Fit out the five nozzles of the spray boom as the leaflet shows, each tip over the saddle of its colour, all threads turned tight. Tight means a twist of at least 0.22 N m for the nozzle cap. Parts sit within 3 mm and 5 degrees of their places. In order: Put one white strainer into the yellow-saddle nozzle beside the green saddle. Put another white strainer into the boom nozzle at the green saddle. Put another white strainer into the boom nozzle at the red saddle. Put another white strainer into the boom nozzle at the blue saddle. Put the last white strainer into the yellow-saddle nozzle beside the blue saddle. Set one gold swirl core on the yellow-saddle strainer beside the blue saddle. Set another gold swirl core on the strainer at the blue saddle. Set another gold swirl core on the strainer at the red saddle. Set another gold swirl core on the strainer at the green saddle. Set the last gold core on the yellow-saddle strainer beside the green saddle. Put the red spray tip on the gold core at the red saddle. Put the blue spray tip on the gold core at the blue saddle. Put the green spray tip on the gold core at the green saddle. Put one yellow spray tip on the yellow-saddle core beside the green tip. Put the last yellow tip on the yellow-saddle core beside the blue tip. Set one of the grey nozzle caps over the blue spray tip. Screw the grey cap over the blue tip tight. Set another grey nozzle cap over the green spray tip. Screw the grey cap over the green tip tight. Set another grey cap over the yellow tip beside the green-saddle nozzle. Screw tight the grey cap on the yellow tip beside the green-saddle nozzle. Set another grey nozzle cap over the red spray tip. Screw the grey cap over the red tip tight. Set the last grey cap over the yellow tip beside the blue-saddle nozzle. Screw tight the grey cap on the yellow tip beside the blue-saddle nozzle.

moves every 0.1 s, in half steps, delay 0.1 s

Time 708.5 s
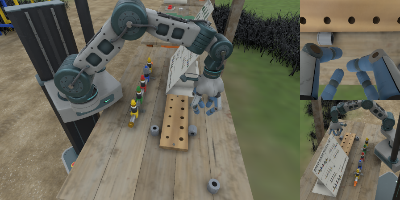C541 R552628380500600499582500558047t500467658i503500644m500533657r469500658e484539376

R490504487503478500500i488500490
R484504480501468501500i489500489
R482504475500466500500i490500489
R482504475500466500500i490500488
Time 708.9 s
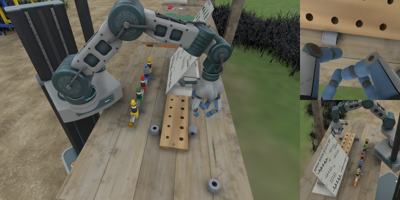C541 R550629377500600500569500572047t500467658i489500631m500533657r469500658e482538374

R481506474500466500500i491500488
R481506477500464500500i492500487
R482504478500466500500i492500487
R482504478500466500500i494500488
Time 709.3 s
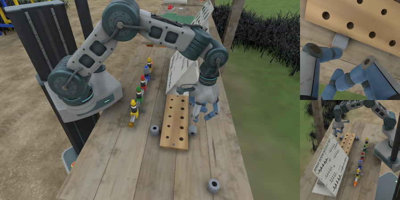C541 R546630372500600500549499587047t500467658i479500617m500533657r469500658e479538371

R482506475500466500500i497500491
R482506475500466500500i499500493
R482504475500466500500i500500494
R486504483500474500500i500500494
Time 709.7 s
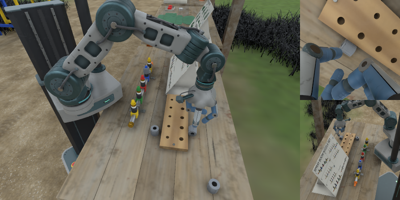C541 R542631367500600501526499597047t500467658i476500607m500533657r469500658e476537368

Ri500500494
R499500499499496501500i500500494
hold
R500500500500500500500
